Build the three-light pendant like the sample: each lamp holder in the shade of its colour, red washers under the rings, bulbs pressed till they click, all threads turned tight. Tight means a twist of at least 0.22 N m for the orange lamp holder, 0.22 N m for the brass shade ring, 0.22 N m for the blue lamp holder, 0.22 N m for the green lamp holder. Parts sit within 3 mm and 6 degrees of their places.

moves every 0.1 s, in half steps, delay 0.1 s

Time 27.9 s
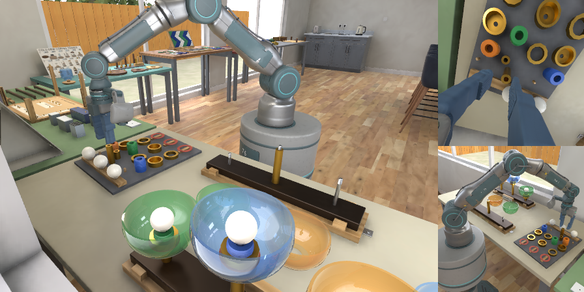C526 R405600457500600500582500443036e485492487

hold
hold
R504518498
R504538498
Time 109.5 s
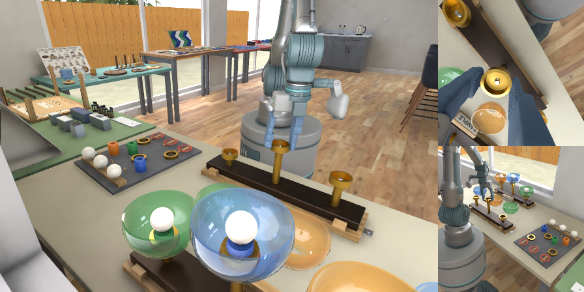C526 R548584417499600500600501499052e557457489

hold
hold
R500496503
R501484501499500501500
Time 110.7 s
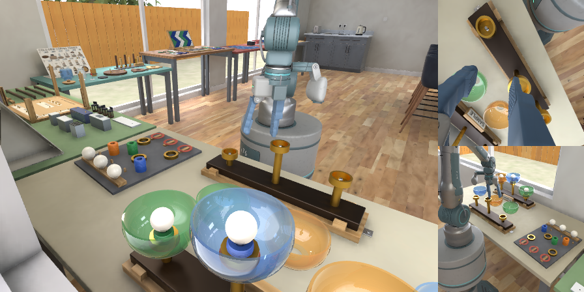C526 R532575421500600499600500507062e555456497

R399514536500480503500
R399514539500480503500
R400516540501480501500
R400518543503478503500
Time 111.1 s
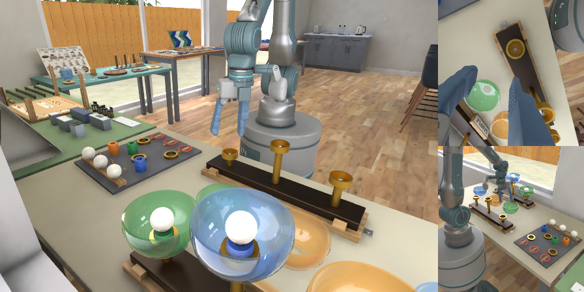C526 R510579429500600499598500522062e549456495

R400520543502476504500
R402520544500476503500
R403520546500478503500
R403520549500476503500
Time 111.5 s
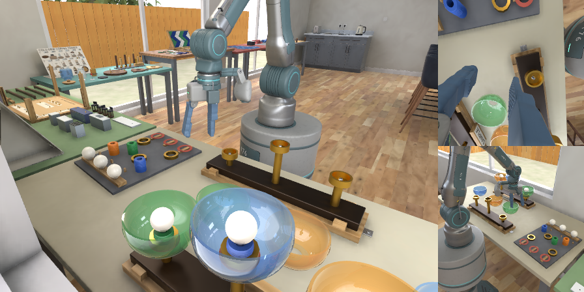C526 R489583437500600499592500538062e539458492

R406520551500476503500
R408522553503476503500
R409522554503476503500
R409522557501478501500
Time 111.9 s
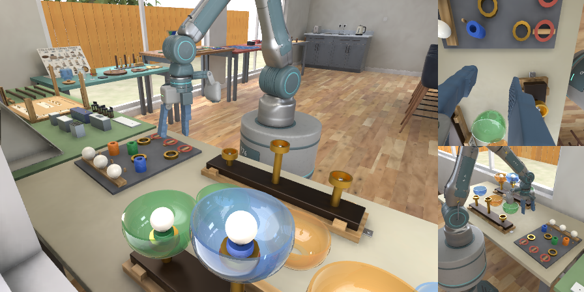C526 R468588448500600499584500554062e528462491

R411520558500478503500
R412522560500478503500
R414522561503480503500
R415524563503482503500
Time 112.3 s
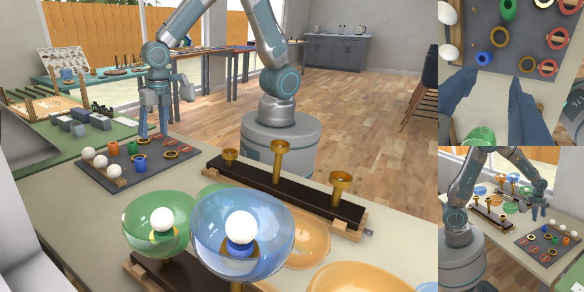C526 R449593460501600499574500568062e515467493

R416524564500482503500
R418526565500482503500
R421526562501484501500
R433524552501488501500
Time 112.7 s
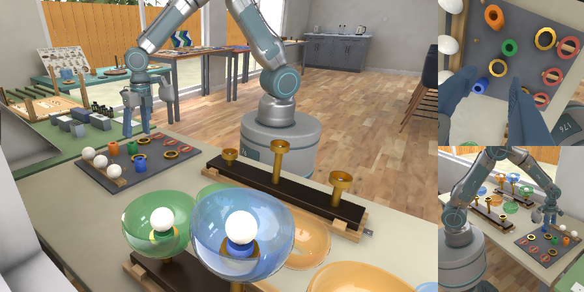C526 R430598474500600499564501577062e502474496

R451524539501492501500
R475520520
R492518506
R500512500
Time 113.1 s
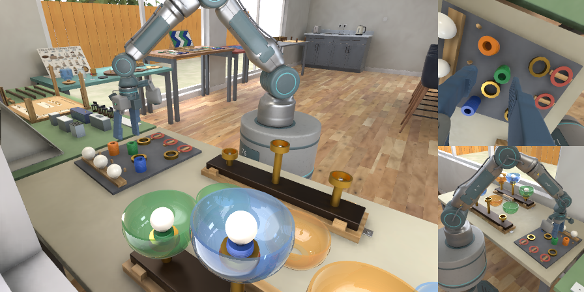C526 R419604482501600499558500581062e493481499

R503506500
R503502500
hold
hold
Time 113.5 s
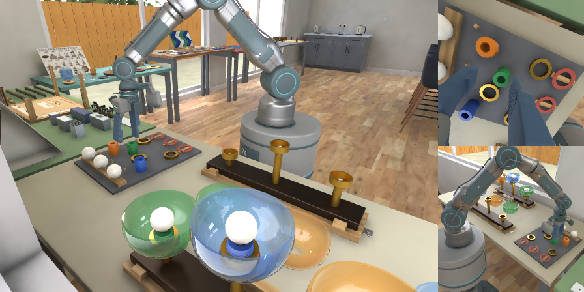C526 R419606482500600500558500581062e492482499

R501498499
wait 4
R504496498
R504496496
hold
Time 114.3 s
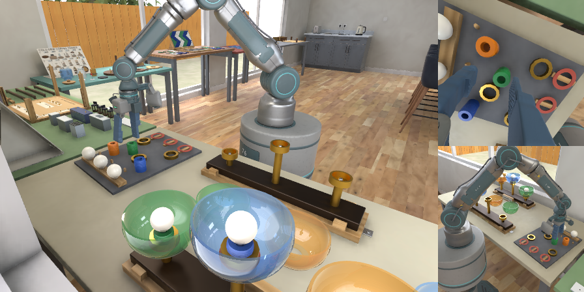C526 R419606482500600500558500581062e492482499

hold
hold
R504520501501500501486
R507540501
R506542500
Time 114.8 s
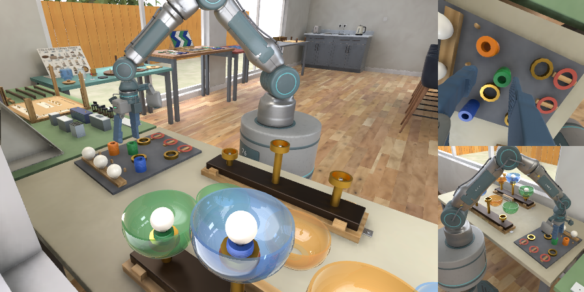C526 R419608482500600500559500581062e491482498

R503530497
R501516496
R501506496
R501500499
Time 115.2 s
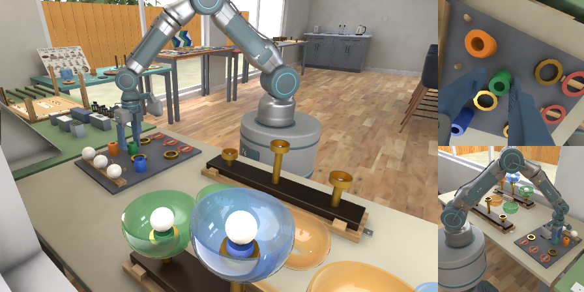C526 R419615482500600500559500581048e488486497

hold
hold
R503498500500500500480
hold
hold
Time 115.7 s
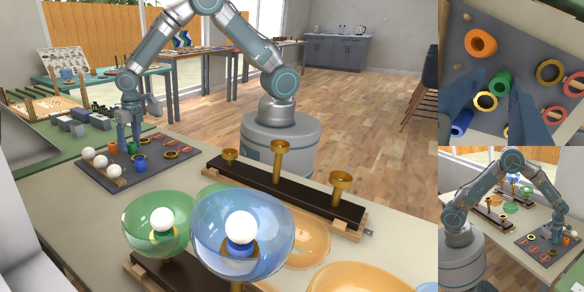C526 R419616482500600500558500581048e488486497

hold
hold
hold
R503486500499498501500
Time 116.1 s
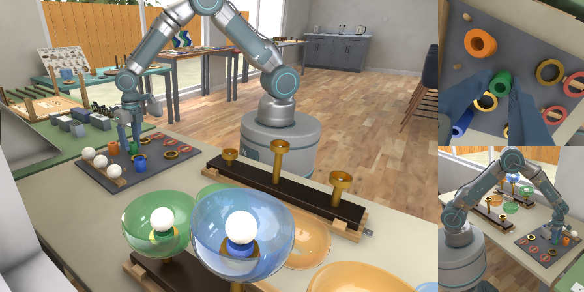C526 R419616482500600500558500581036e488486497

R507468498499496501500
R525454491500490500500
R555448478501480499500
R579452467500472500500
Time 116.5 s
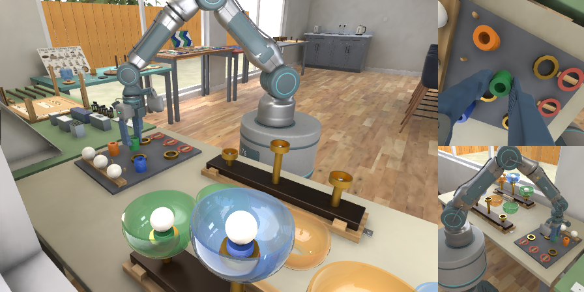C526 R423609480500600500553500585036e491482498

R588460463500468500500
R588468463500464500500
R586474466501464499500
R581476467501464499500
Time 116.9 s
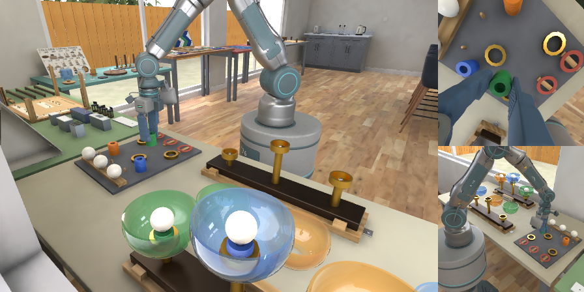C526 R441601473499600500531500595036e506472496

R580478469500464497500
R577480469499464499500
R576482470499464499500
R576482470500464500500
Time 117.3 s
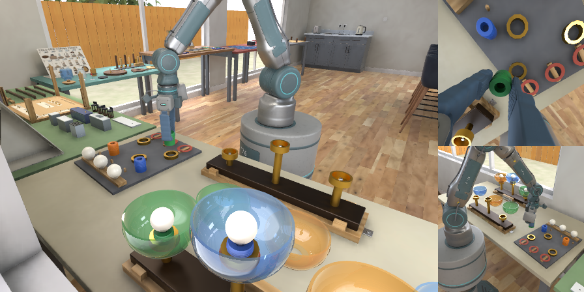C526 R458597466499600500504500600036e518465495

R576482470500464500500
R579482470500464497500
R580484469500464497500
R581484467499464499500
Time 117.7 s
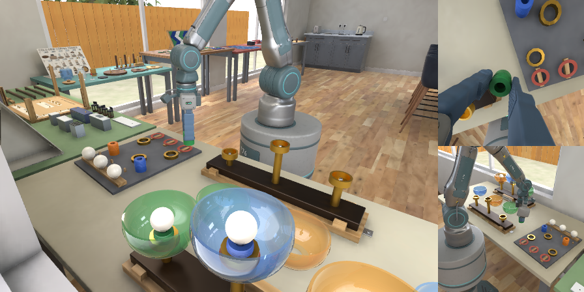C526 R475594459499600500476499597036e529461495

R586482466499464499500
R590482464499464499500
R595484461500466500500
R586490466500472497500
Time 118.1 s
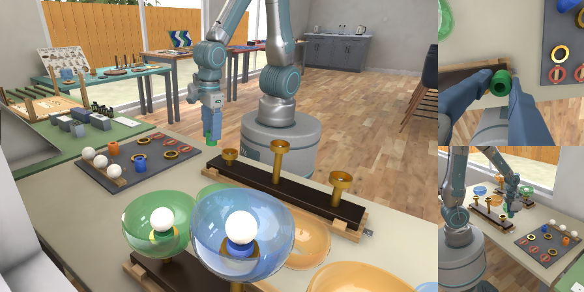C526 R494591451499600500451499587036e541457497

R566500475500480497500
R539510485499490499500
R517514494499496499500
R503512500
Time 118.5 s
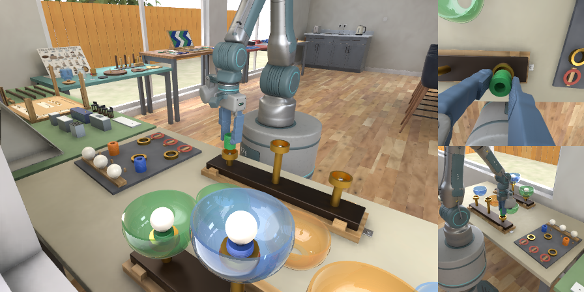C526 R506592447499600500440499580036e546456497

R500508503
R501504501
R501502501
hold
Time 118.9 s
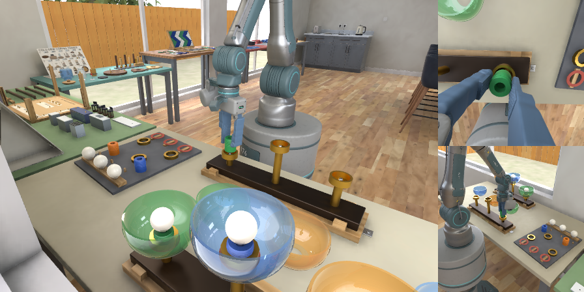C526 R506594446500600500440500580036e545457495

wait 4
R500498503
hold
hold
hold
R500498503
R500500503
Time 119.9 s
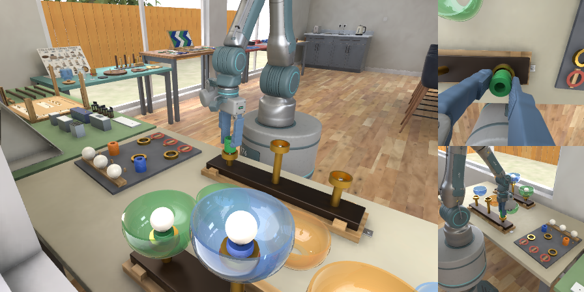C526 R506594447500600500440500580036e545457495

R500502503
R501504501
R501506501
R501508501
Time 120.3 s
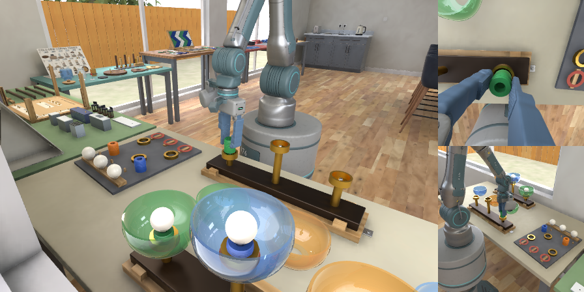C526 R505595447500600500440500580036e544457494

R500506503
R500506503
R501506501
R501498501500500500500
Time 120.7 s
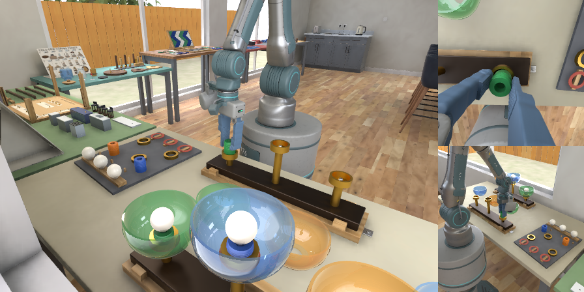C526 R505596447500600500439500580036e543458493

hold
hold
hold
hold
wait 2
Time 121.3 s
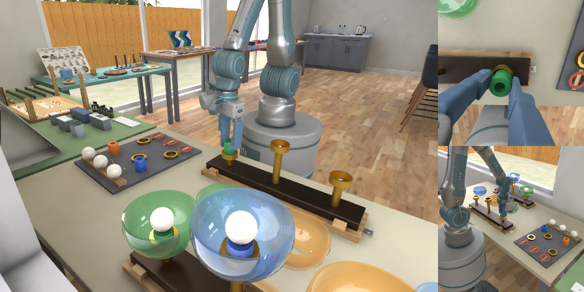C526 R505596447500600500439500580036e543458493

hold
R501500501
R501502501
R501504501
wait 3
R500502503
R501502501
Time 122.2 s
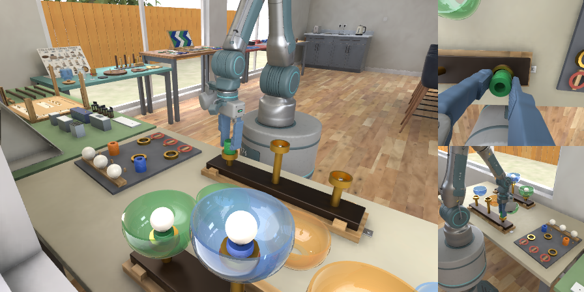C526 R505596447500600500439500580036e543458493

R503504503
R504504501
R503502500
R501502499
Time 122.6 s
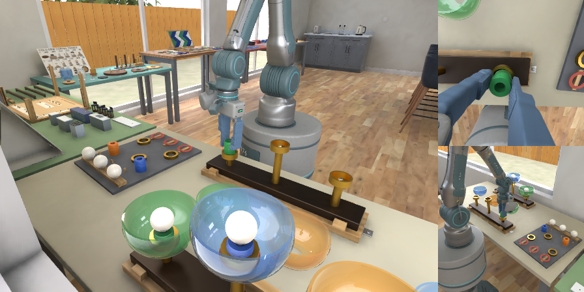C526 R505596447500600499440500580036e543458493

R500502500
R502500504
R502500504
R502502504
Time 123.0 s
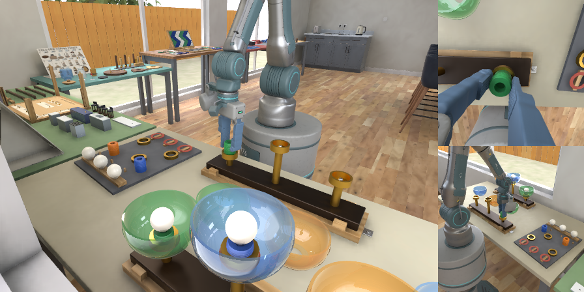C526 R506597446500600500440500580036e543458492

R503504503
R503504503500500500500
hold
R502504504503500500500
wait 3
R502502504
hold
R503502506
R504504504
R503504503
hold
R501502501
hold
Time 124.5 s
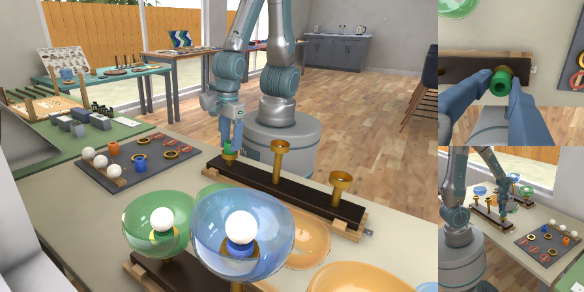C526 R506597446500600500440500580036e543458492

hold
R499504501
R497504503
R499502504
hold
R499502507
hold
R502502507
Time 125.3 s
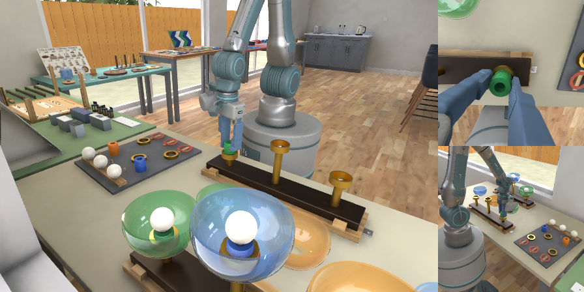C526 R506597446500600500439500580036e542458492

R503504508
hold
R504502507
R507502507
hold
R506504506501500499500
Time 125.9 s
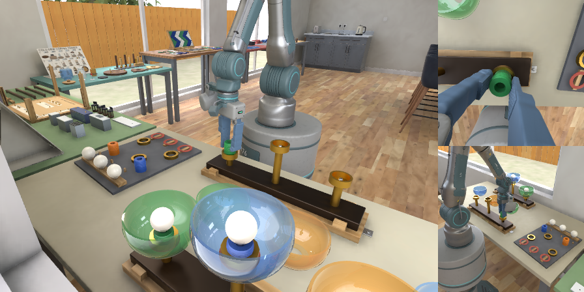C526 R506597446500600500440500580036e543458492

R507504504
R507504501
hold
R506504500
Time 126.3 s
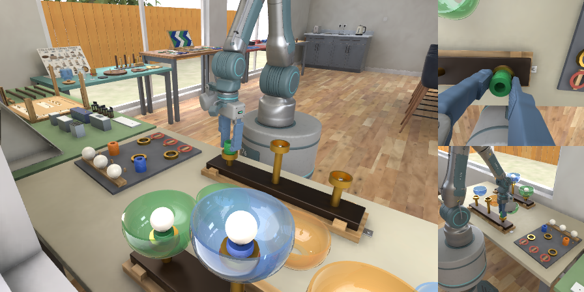C526 R506597446500600501440500580036e543458492

R506504497
hold
R503498500500500500500
hold
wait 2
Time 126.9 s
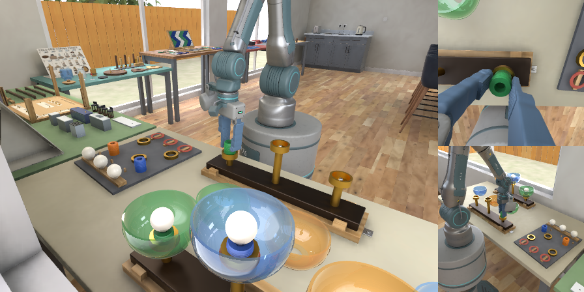C526 R506597446500600501440500580036e543458492

hold
R503498500500504500500
R504498501500524500500
R509498503500550500500
R513498504500578500500
R516500504500598500500
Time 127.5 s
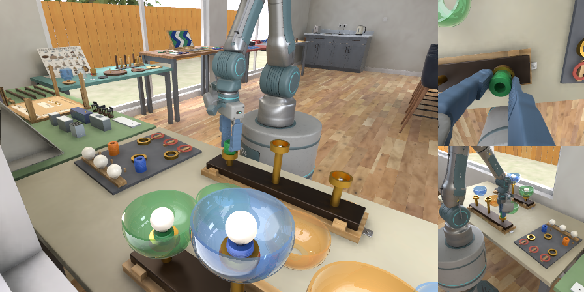C526 R506597447500600501456499590036e543458493

R518500501499608499500
R520500497499610499500
R520498494499608499500
R517498491499608499500
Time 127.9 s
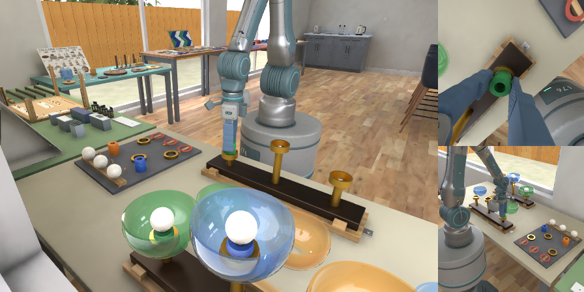C526 R510597447500600501532499595036e545457493

R515498487499608499500
R512500484497608500500
R511498483496608499500
R507498481496608499500
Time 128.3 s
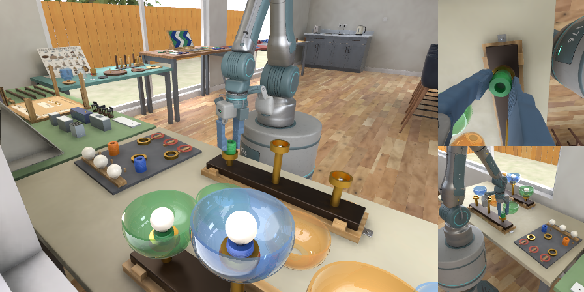C526 R513597445500600501591499542036e545457492

R502498480497608500500
R498498482497608500500
R495498482496608502500
R493498485496608502500
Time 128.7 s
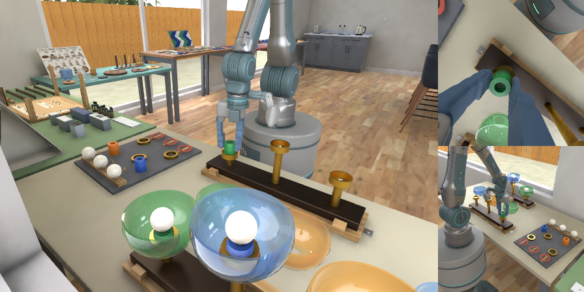C526 R513597442501600501593500463036e545458490

R490498485496608502500
R487498488496608502500
R486498492497608503500
R484498496497608503500
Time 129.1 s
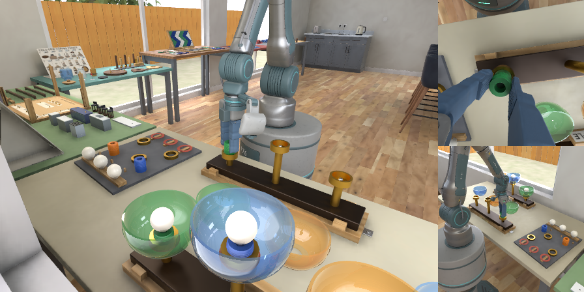C526 R510597439500600500537500407036e543459489

R484498499499610501500
R484498502499610501500
R486498506499608501500
R486498509499608501500
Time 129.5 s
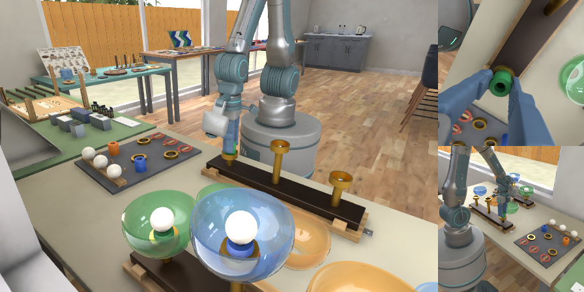C526 R507597439500600500458501409036e542459488

R489498512499610501500
R492498514499610501500
R496498516499610501500
R499498516499606501500
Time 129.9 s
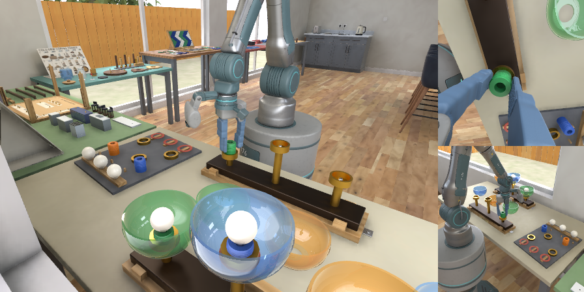C526 R504598441500600500405500469036e541459489

R502498513499588501500
R503498508500566500500
R503498506500538500500
hold
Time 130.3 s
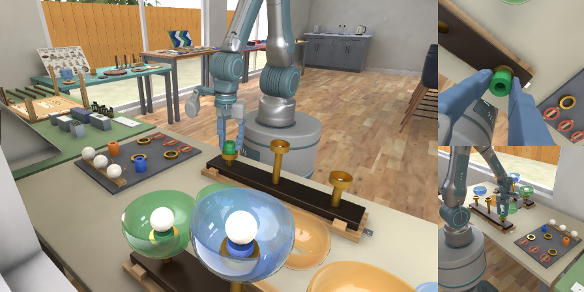C526 R504598444500600501406500533036e541459490

hold
R501498501
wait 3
R501498501500500500510
hold
hold
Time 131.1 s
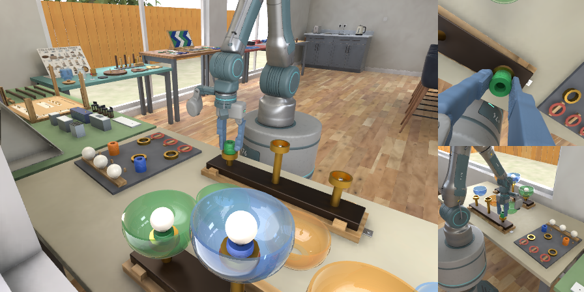C526 R504598444500600500408500538036e541458491

hold
hold
R501498501
R499496501499498501500
R497496500499480501500
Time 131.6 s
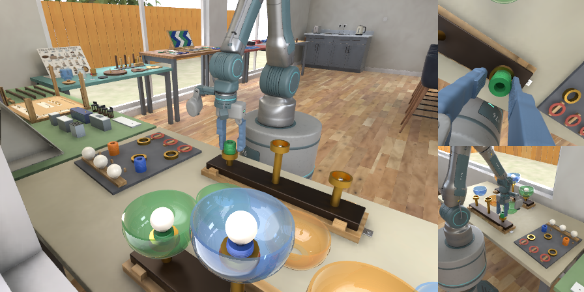C526 R504598444500600500408500538046e541458491

R496498496500456500500
R497498489500430500500
R501498484500408500500
R505498483500396500500
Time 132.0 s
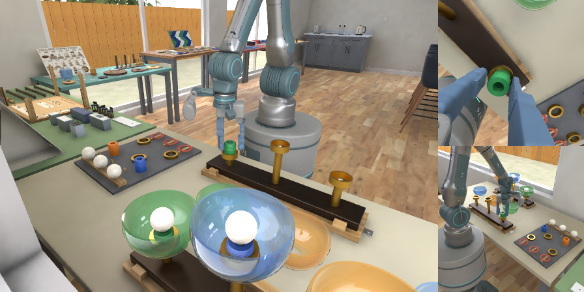C526 R503597443500600500400500499046e541459490

R507498484500394500500
R511498486500396500500
R514498488499396501500
R517498491499394501500
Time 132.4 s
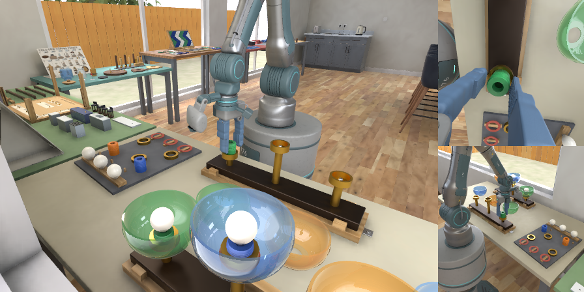C526 R505598439500600501431500428046e541459488

R520496494500394500500
R520496497500396500500
R518498501500396500500
R519498507500394500500
